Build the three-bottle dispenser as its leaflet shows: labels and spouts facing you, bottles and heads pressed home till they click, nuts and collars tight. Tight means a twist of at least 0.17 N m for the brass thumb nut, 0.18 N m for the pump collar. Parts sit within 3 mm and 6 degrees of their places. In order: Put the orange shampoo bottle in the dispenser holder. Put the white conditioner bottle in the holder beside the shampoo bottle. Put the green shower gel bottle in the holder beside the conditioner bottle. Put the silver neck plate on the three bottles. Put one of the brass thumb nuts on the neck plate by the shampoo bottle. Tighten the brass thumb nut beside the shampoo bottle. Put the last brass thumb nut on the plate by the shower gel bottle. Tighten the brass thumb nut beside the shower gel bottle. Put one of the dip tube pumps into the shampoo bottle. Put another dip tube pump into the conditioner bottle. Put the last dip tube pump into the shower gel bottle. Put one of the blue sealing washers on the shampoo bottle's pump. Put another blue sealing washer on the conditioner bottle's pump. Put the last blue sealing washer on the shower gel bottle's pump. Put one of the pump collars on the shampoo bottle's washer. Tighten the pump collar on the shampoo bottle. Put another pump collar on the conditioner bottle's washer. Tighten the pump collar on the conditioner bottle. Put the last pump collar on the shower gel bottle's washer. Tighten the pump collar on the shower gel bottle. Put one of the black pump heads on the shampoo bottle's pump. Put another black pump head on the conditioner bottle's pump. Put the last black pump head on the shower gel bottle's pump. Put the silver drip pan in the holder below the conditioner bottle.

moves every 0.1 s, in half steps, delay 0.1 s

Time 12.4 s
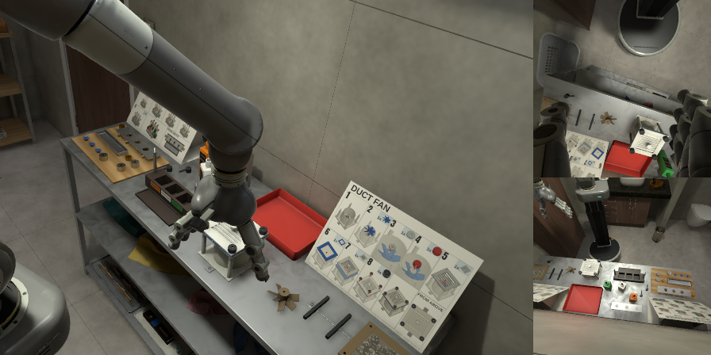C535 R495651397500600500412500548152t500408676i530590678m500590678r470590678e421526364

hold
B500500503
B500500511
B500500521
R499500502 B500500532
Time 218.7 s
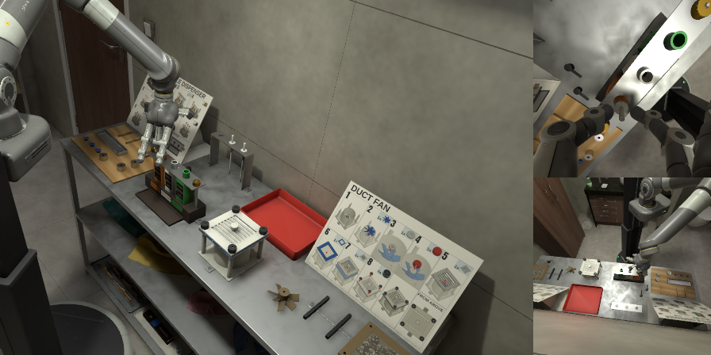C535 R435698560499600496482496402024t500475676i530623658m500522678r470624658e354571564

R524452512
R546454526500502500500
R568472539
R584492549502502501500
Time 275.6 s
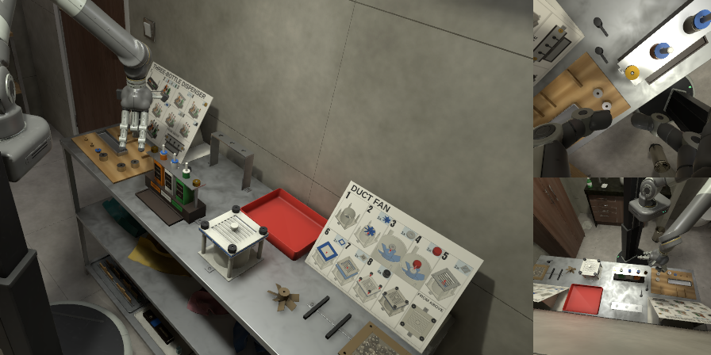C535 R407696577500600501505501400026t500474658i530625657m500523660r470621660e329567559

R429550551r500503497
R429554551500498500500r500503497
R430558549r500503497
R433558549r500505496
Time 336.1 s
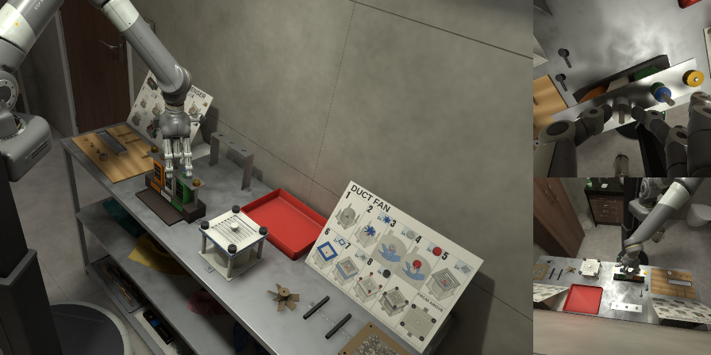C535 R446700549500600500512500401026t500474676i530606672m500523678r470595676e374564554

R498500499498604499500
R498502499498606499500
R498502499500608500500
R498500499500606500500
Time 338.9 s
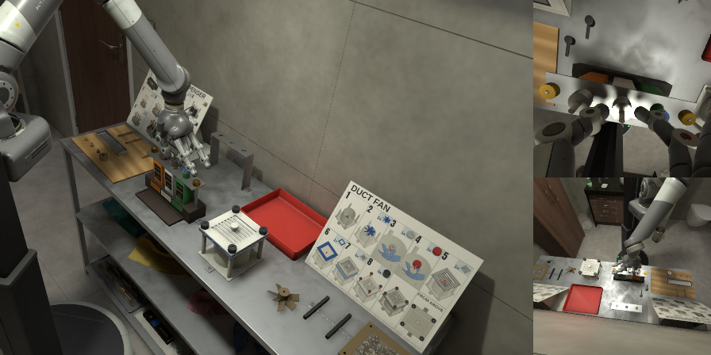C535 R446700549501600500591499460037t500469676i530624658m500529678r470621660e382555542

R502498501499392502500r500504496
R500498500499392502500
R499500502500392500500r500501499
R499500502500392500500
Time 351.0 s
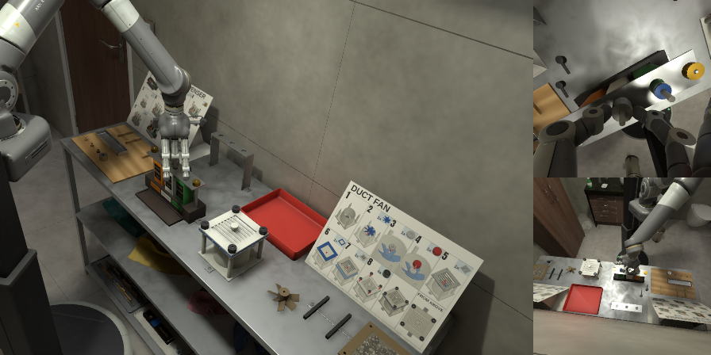C535 R446701549500600500522500402027t500473676i530622659m500524678r470624657e376562551

Rt500523491i500491507m500467485r500491507
R500500500500502500500t500523491i500491507m500467485r500490508
R501500498500514500500i500492506r500493505
R501498498500528500500t500520492i500492505m500470487r500496502
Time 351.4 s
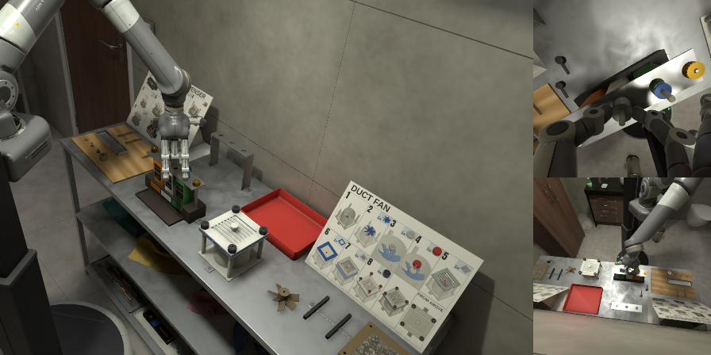C535 R446702549500600500517500402025t500474675i530613667m500523677r470611668e376562552

R500498500500534500500i500492505r500498501
R498500499500534500500t500523491i500493504m500468485r500496503
R498498499500534500500i500492504r500493504
R500498500500534500500t500522491m500468486r500495503
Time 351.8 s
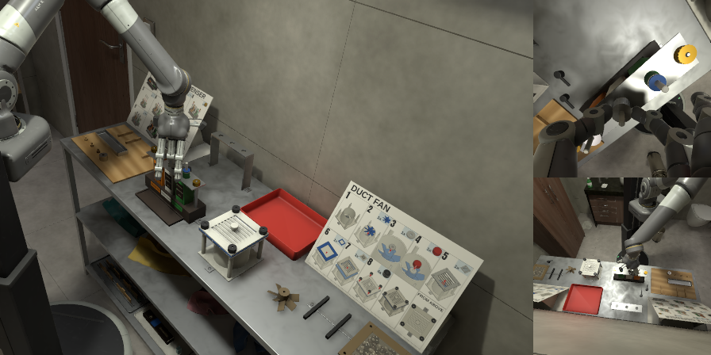C535 R446702549500600500492500400024t500475675i530604672m500522677r470606671e374565555

R501500498500526500500i500494503r500499500
R500500497500518500500i500494503r500498501
R498500499500514500500
R498500499499514502500
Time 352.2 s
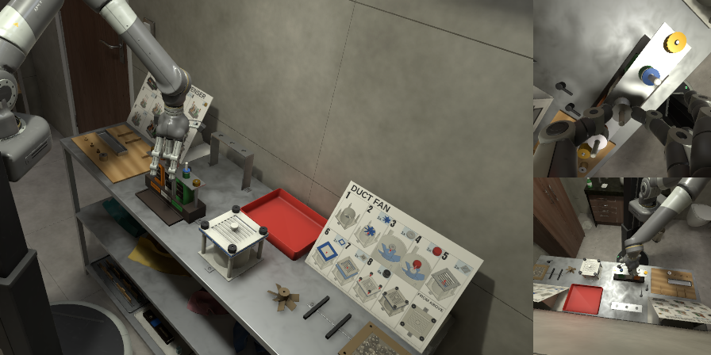C535 R446702549501600500478500402024t500475675i530596676m500522677r470602673e373566556

R498500499499514502500r500497501
R498500499500514500500
R498500499500514500500
R498500499500516500500i500499500r500496501
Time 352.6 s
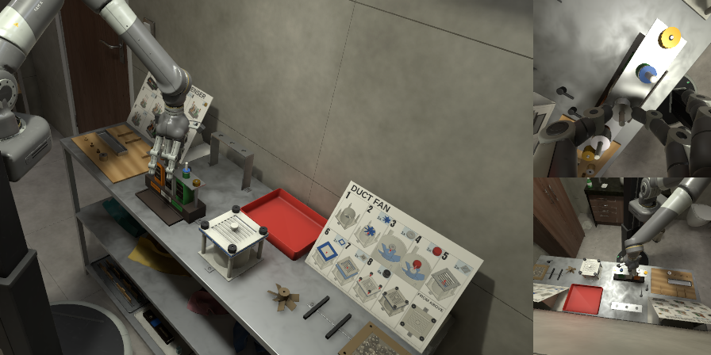C535 R446702549500600500470500405025t500475675i530595676m500523677r470599674e372567557

R498500499500516500500
R500500497500514500500
R500500497500514500500
R501500498500516500500
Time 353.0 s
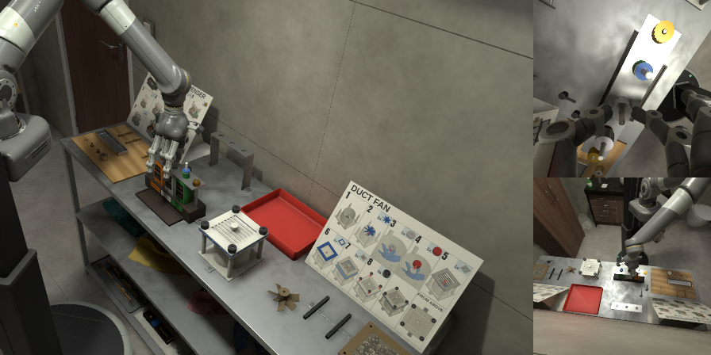C535 R446702549500600500461500408024t500475675i530594676m500522677r470595676e371568558

R502500497500524500500
R502498497500532500500
R504498495500536500500
R505498494500536500500
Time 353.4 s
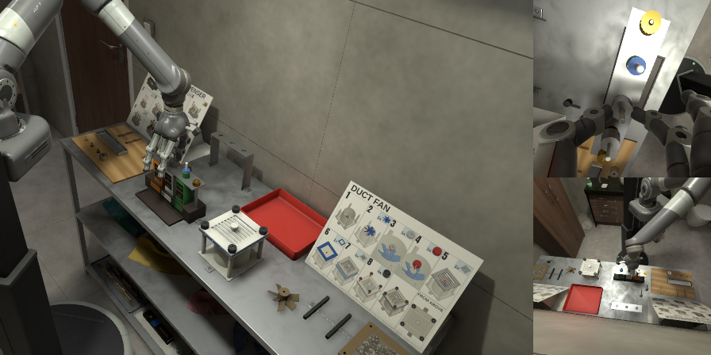C535 R445702549500600500441500420024t500475675i530594676m500522677r470595676e369571560

R505498494500536500500
R505500494498536499500
R507500491498528499500
R509498489498518499500
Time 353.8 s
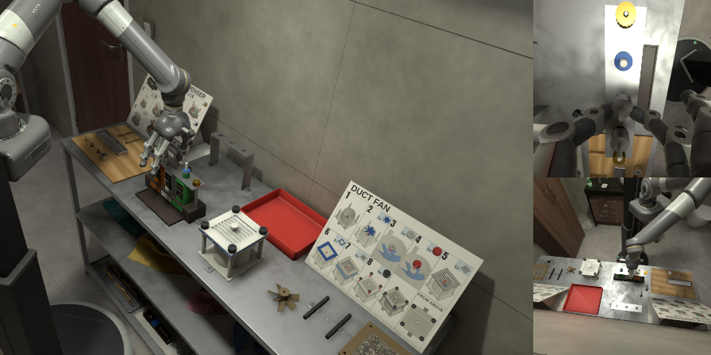C535 R445702550500600500426500433022t500475675i530594676m500520677r470595676e367573562

R507498488498514499500
R507498488498514499500
R507500488498514499500
R508498486498514499500m500472487r500499501
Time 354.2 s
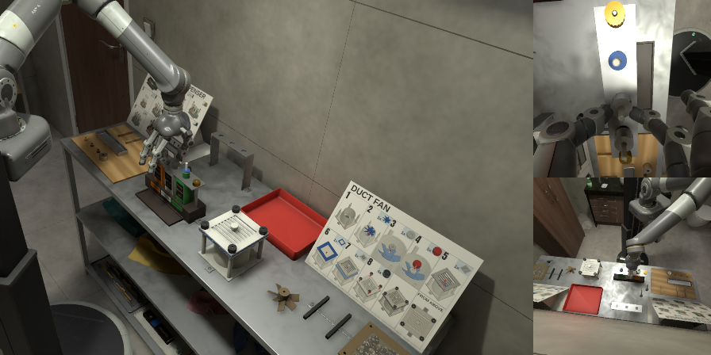C535 R445702550500600500420500440021t500475675i530594676m500520677r470595676e366575563

R508498486500524500500
R508500486500532500500
R508498483498526499500
R508498481497518498500t500519492
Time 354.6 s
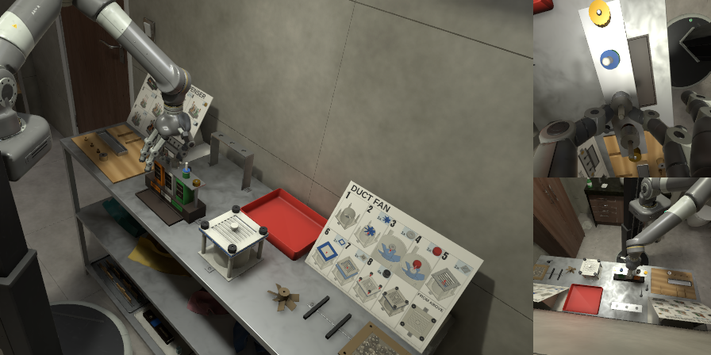C535 R444702551499600501411500454018t500477675i530594676m500518676r470594676e365577565

R509498479497516498500
R509498479498514499500t500518493m500476488
R509498479498514499500
R508498478498516499500t500517493m500477489
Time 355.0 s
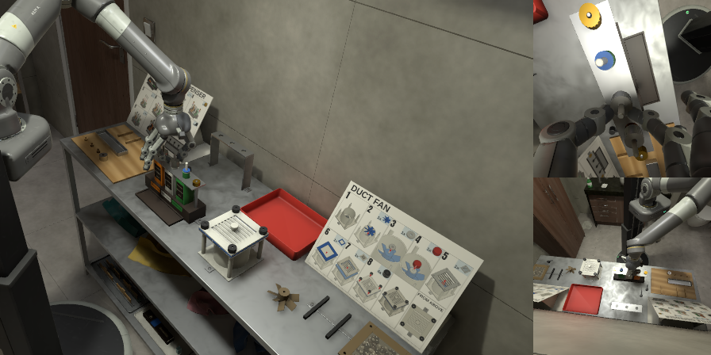C535 R445702552500600501407500464018t500477675i530594676m500517676r470594676e364578566

R508498478498524499500
R506498479497534500500
R505498481497536500500t500519493m500474488
R503498480497536500500
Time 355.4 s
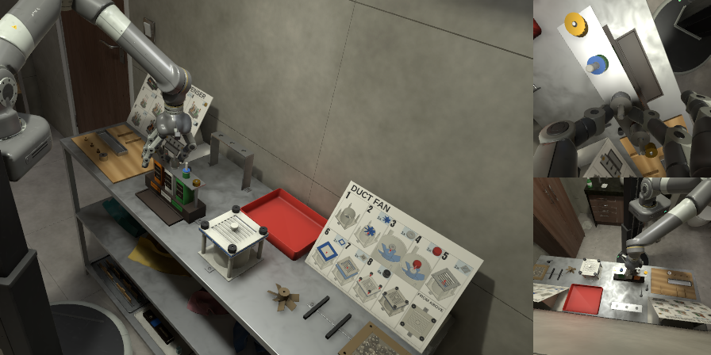C535 R445702552499600501402500483018t500476675i530594676m500518676r470594676e363581567

R503498477498538499500
R502500478498536499500
R500500477497522500500t500517493m500479490
Rt500516494m500482492
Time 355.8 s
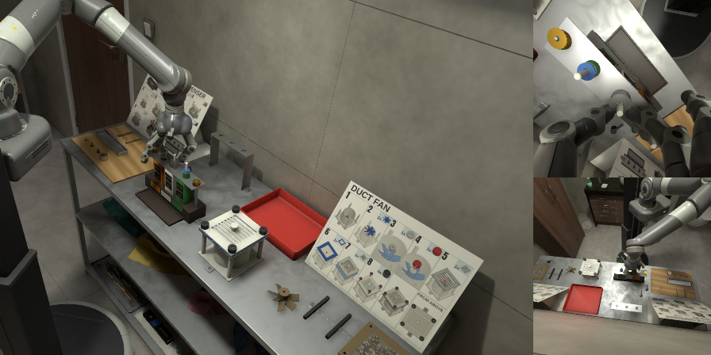C535 R446702552500600502400500505013t500477675i530594676m500514675r470594676e362584569

Rt500515495m500484493
Rt500514495m500485493
R498498496500500500500t500513495
Rm500485493
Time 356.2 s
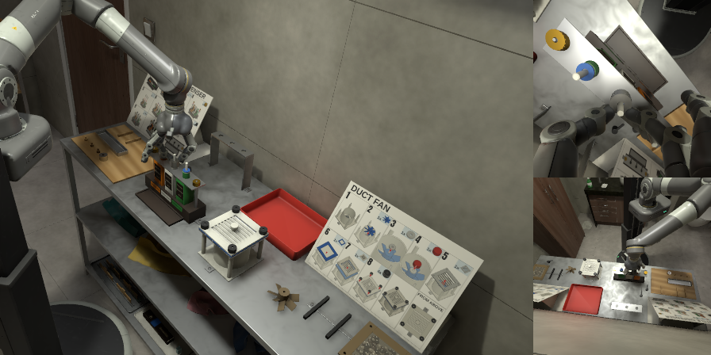C535 R446701553500600502400500505013t500477675i530594676m500514675r470594676e361584569

Rt500515495m500483493
hold
R500500500500500500500
hold
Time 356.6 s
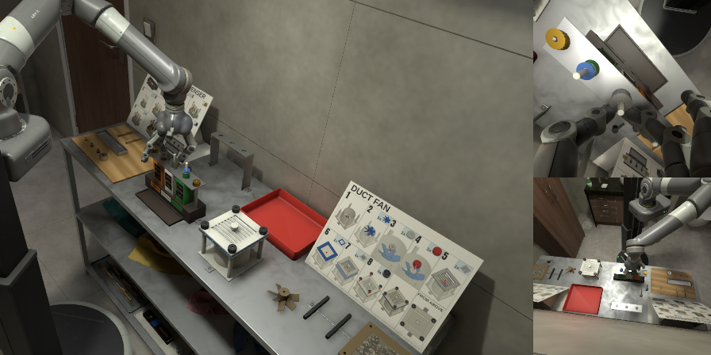C535 R446701553500600502400500505011t500479675i530594676m500513675r470594676e362584569

hold
R498500493t500514495m500485494
hold
hold
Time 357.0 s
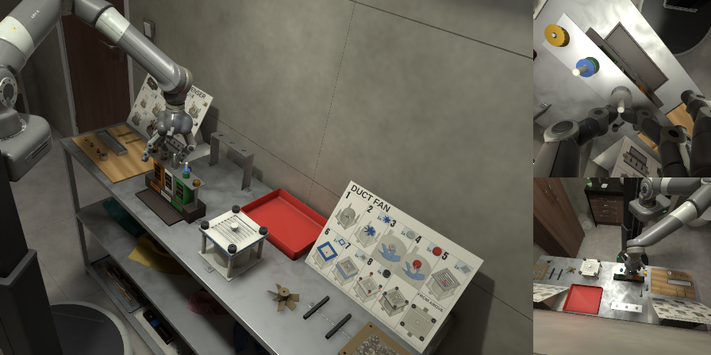C535 R446701554500600503400500505000t500483674i530594676m500506673r470594676e361584569

Rt500506498m500494498
Rt500499500m500502500
Rt500496500m500504500
R499500489t500496500m500505500
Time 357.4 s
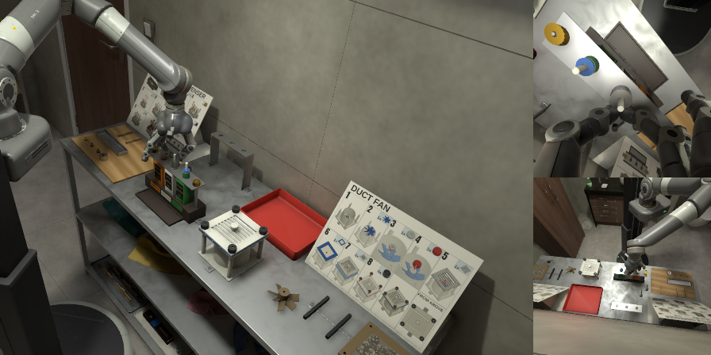C535 R446701554500600503400500505002t500482674i530594676m500507673r470594676e361584569

Rt500496500m500505501
Rt500492500i500507497m500512502r500507497
Rt500485501i500516491m500521504r500517491
Rt500483501i500517491m500525504r500517491
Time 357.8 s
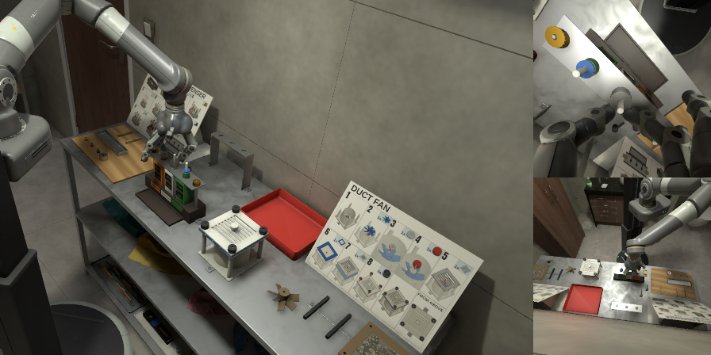C535 R446701553500600502400500505021t500474674i530601673m500518675r470601674e362584569

R500500500t500487501i500516490m500517503r500516490
Rt500497501i500514490m500505502r500514490
Rt500502501i500512491r500510492
Ri500509493r500508493
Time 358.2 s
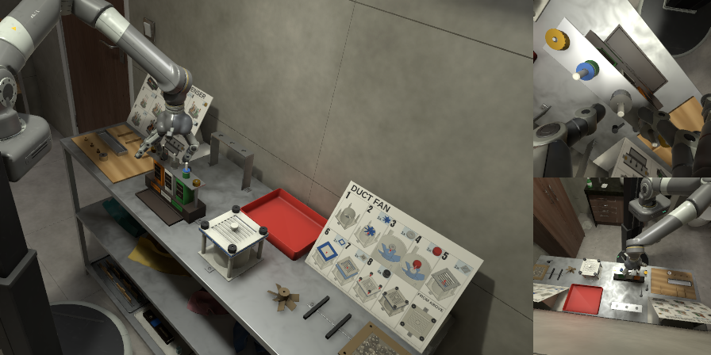C535 R446701552500600502400500505044t500465676i530622659m500532678r470621661e362584569

Rt500503500m500498500
Rr500503497
Rt500501500
R499500494500496500500r500501499
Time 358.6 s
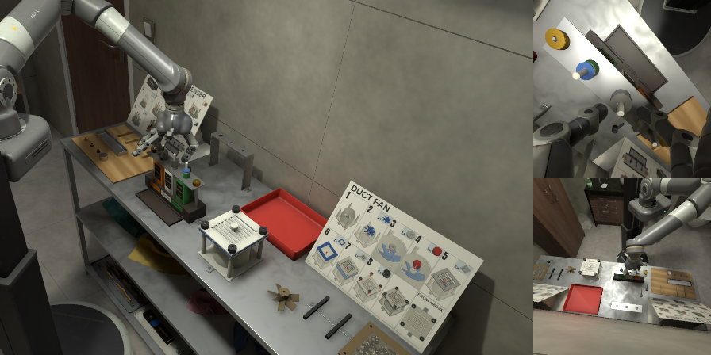C535 R446701553500600502400500505041t500466676i530624657m500531678r470624657e362584569

R498498480497490500500
R499498476496478499500
R501498486497458500500
R501498496500440500500
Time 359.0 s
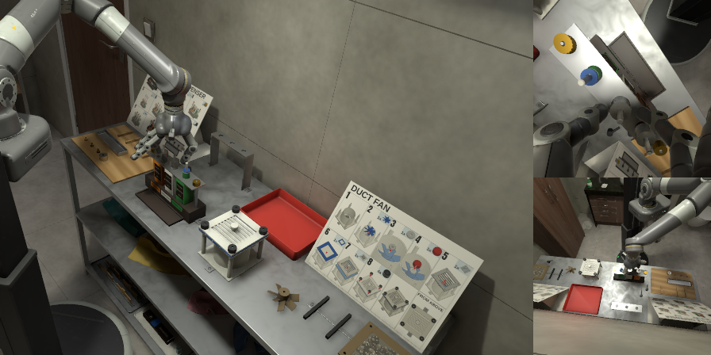C535 R446701549500600500401500486041t500467676i530624657m500531678r470624657e363581567

R501498498500428500500
R501498498498424499500
R500500500500424500500
R500502500500428500500
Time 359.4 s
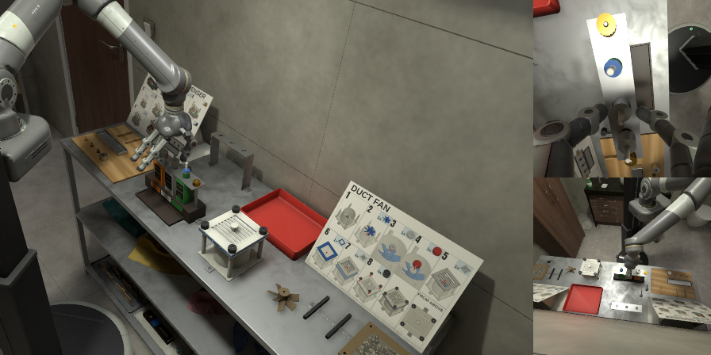C535 R446701549500600500425500434041t500467676i530624657m500531678r470624657e367573562

R501504498500432500500
R500504500500448500500
R500502500500476500500
hold
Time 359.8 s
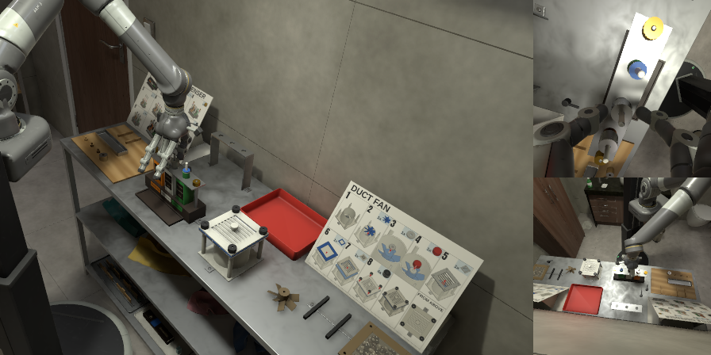C535 R446702549500600500454500411041t500467676i530624657m500531678r470624657e371569559

hold
Rt500503500m500496500
Rt500511500m500488500
R500500500500500500500t500505499i500499500m500492498r500499501
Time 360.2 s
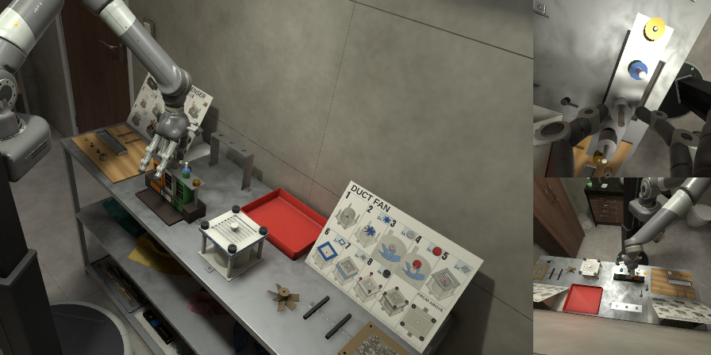C535 R446702549500600500454500411034t500470676i530624657m500527678r470624657e371569559

Rt500502500i500500499m500498500r500501500
Rt500504499i500500499m500493498r500500501
Rt500514496i500496504m500480493r500494505
Rt500522492i500495504m500468487r500492507
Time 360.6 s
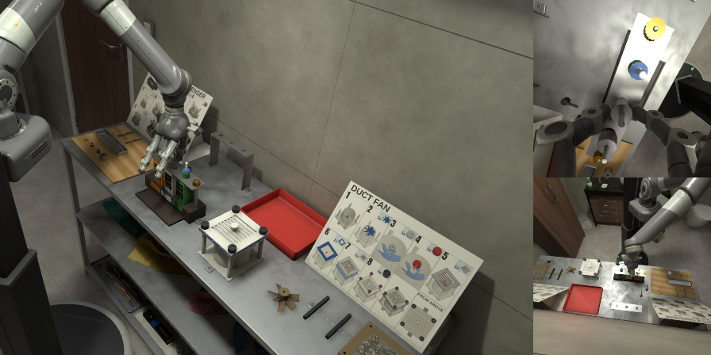C535 R446702549500600500454500411027t500473676i530623658m500523678r470623659e371569559

Rt500523491i500492506m500467485r500492506
R500498500500502500500t500523491i500492506m500467485r500492506
R500498500500512500500i500492506r500492506
R500498500500524500500i500492505r500492505
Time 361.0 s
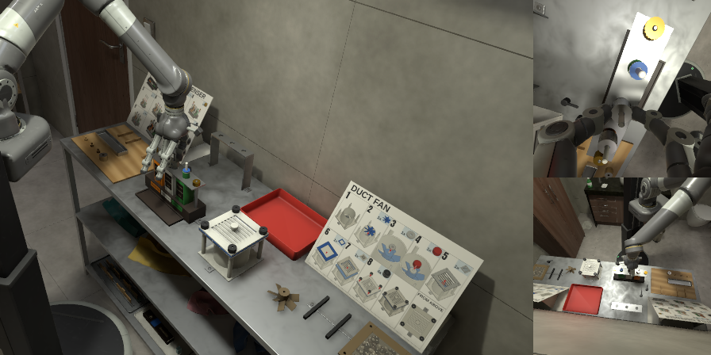C535 R446702549500600500450500413025t500474675i530614665m500522677r470613666e370570559

R497498500500532500500i500492505r500492505
R497498500500534500500i500492505r500492505
R500498500500534500500i500492504r500492505
R501498498500534500500i500492504r500493504
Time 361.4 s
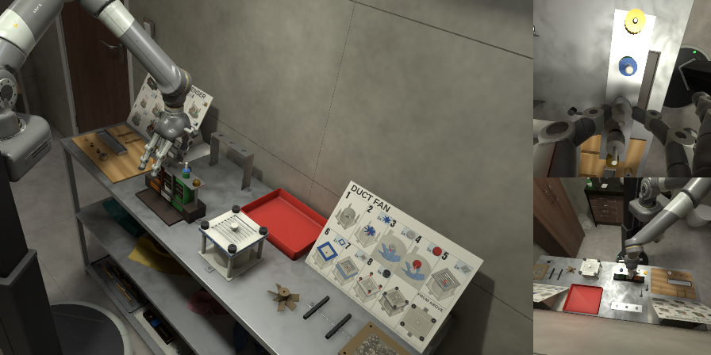C535 R446702549500600500431500427025t500474675i530604671m500522677r470604672e368573562

R500498500501522498500i500492504
R499498502501508498500
Ri500496503r500498501
hold
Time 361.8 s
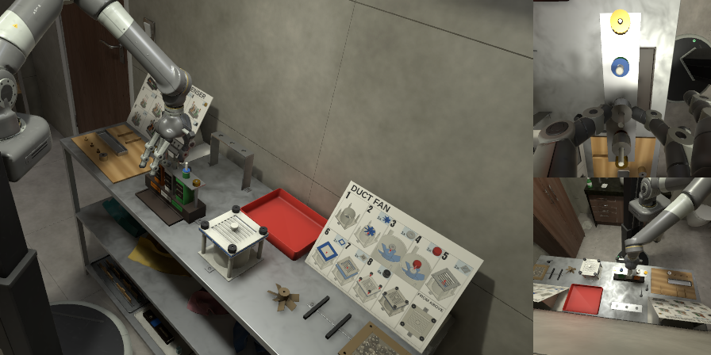C535 R446702549500600500425500434025t500474675i530597675m500522677r470599675e368574563

Rt500518493i500498501m500473489
R497498500t500507498i500500499m500489497r500500499
Rt500499500i500501499m500501500r500501499
Rt500498500m500502500
Rt500497500m500503500r500501500
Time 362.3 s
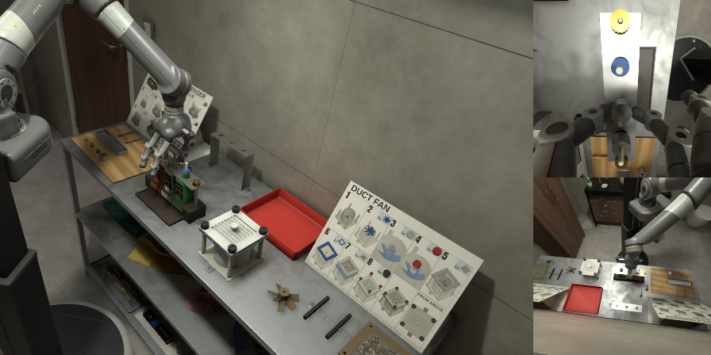C535 R446702549500600500425500434028t500472676i530596675m500524678r470598675e367574563

Rt500497500m500503500
Rt500495500i500513493m500506500r500512494
R501500498i500517490r500516490
Rt500498500i500516490r500519487
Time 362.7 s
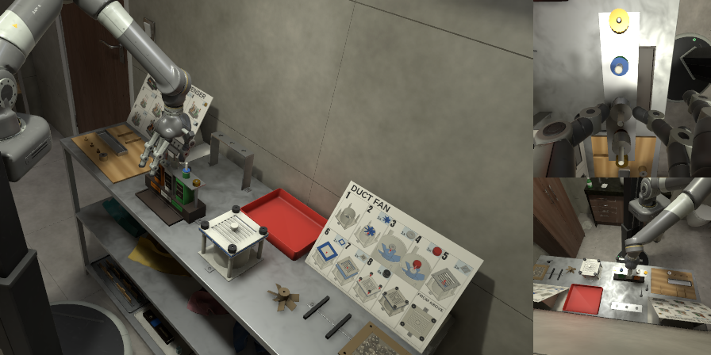C535 R446702549500600500424500435037t500468676i530603672m500528678r470606671e367574563

Ri500514491m500502500
Ri500510493r500510492
Ri500509493r500508493
Rr500505496
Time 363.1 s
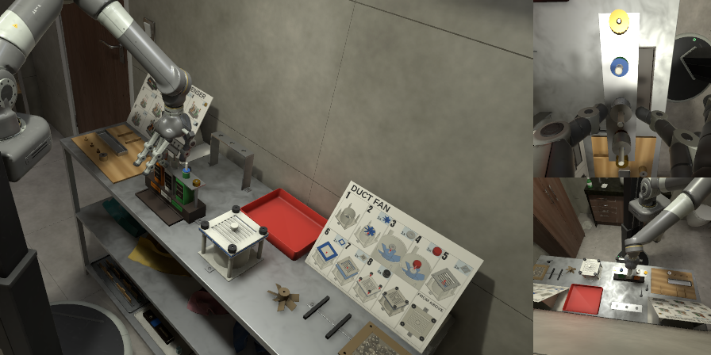C535 R446702549500600500424500435041t500467676i530620661m500531678r470620661e368574563

Ri500504497r500504496
hold
R500496500t500499500m500501500
R500478500
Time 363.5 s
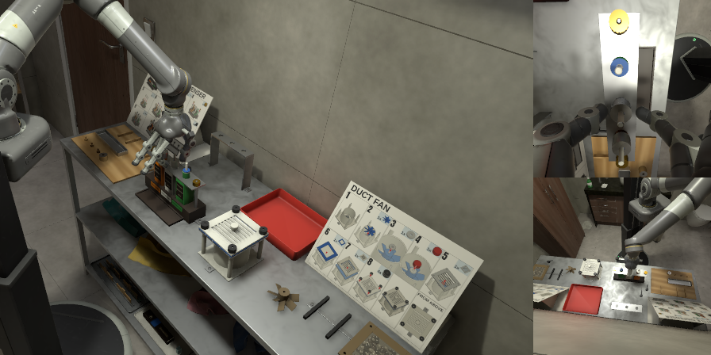C535 R446702549500600500424500435041t500467676i530625657m500531678r470624657e367574562

R497456500
R485440509500496500500
R469434519499490502500
R442454538499482502500
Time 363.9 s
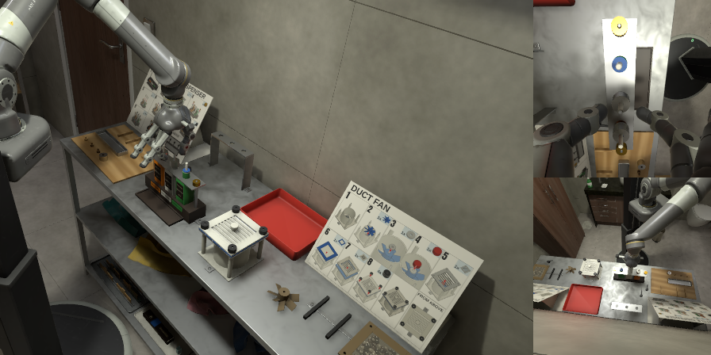C535 R444691550500600500426501433042t500466676i530625657m500532678r470625657e360566559

R419482553500474500500
R408498560500470500500
R406504560499470502500
R410514558499470502500
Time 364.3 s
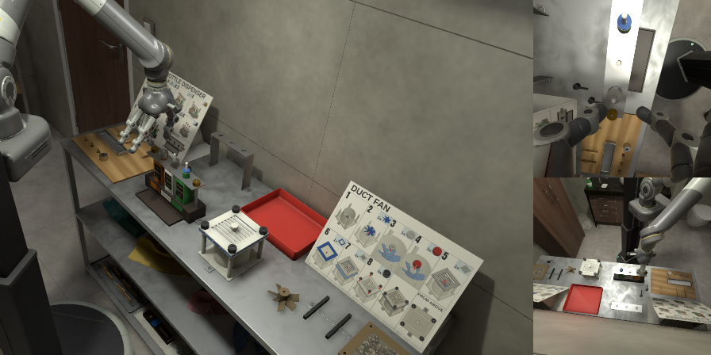C535 R426687562500600500441501420043t500466676i530625657m500532678r470625657e344560556

R414526557500470500500
R416542553500470500500
R420554552500470500500
R423562551502470501500
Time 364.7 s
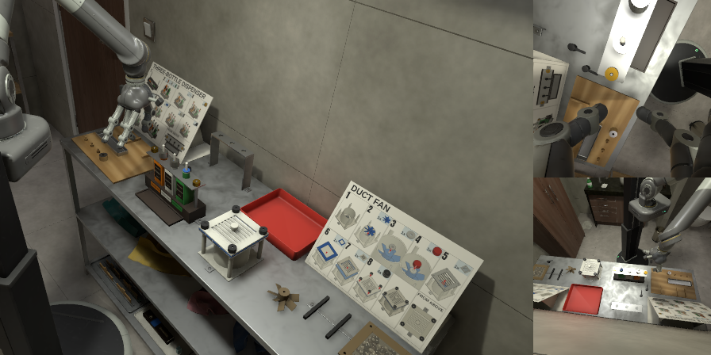C535 R407695574500600500461500408043t500466676i530625657m500532678r470625657e332563557

R426566548502470501500
R427566547500470500500
R427564547500472500500
R427564547502472501500
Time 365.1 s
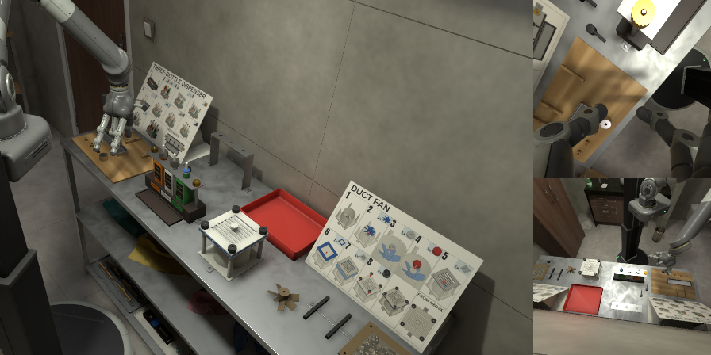C535 R390709584500600499483499401043t500466676i530625657m500532678r470625657e325570560

R427564547502470501500
R430562546502472501500
R435558543502474501500
R449544531501480498500
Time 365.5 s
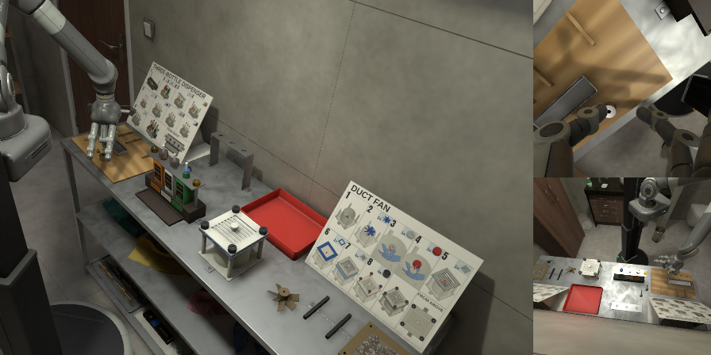C535 R375723595500600499505499400043t500466676i530625657m500532678r470625657e319580564

R465530521501486498500
R481514511
R495504503502498501500
R502500501
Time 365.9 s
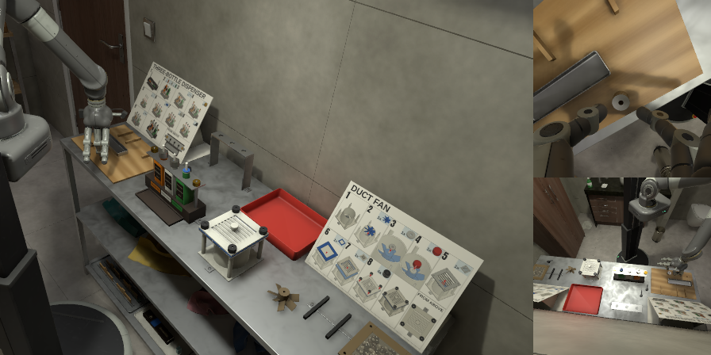C535 R368729599500600500514500401043t500466676i530625657m500532678r470625657e317583564

hold
R500500500
R500510500
R500524500
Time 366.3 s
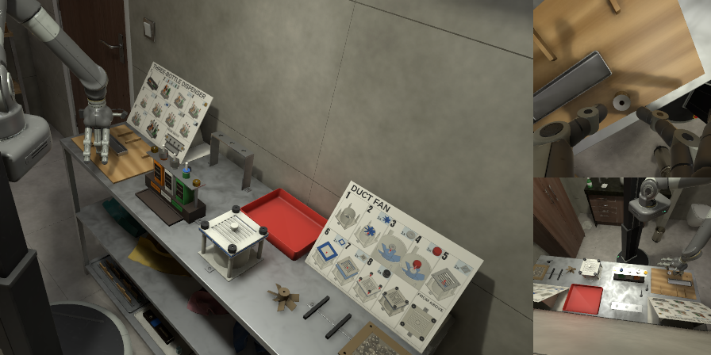C535 R368729599500600500514500401043t500466676i530625657m500532678r470625657e317583565

R500532500
R501532498
R501526498
R500518500
